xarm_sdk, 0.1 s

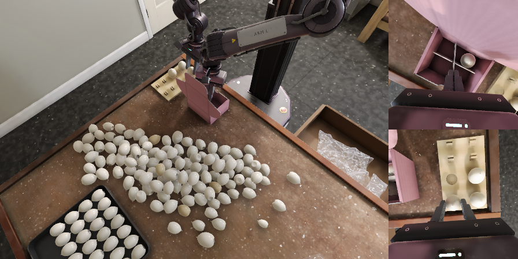R 388 -161 811, 26 -2 -97, -9 -100 0, 38. L 452 0 816, 19 8 -98, 36 -93 0, 1. Base. Camera 879 381 1590, -31 -37 -88, -67 74 -7
right.set_servo_cartesian([388.3, -160.8, 811.1, -179.8, -15.2, -5.0])
right.set_gripper_position(290)
left.set_servo_cartesian([452.1, 0.2, 816.1, -179.9, -11.9, 20.9])
left.set_gripper_position(10)
base.move(0.0, 0.0, 0.0)

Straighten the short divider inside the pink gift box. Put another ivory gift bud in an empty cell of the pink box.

right.set_servo_cartesian([388.1, -161.2, 835.0, -180.0, -15.2, -4.9])
right.set_gripper_position(254)
left.set_servo_cartesian([451.4, 2.9, 816.4, -179.8, -11.9, 14.9])
left.set_gripper_position(23)
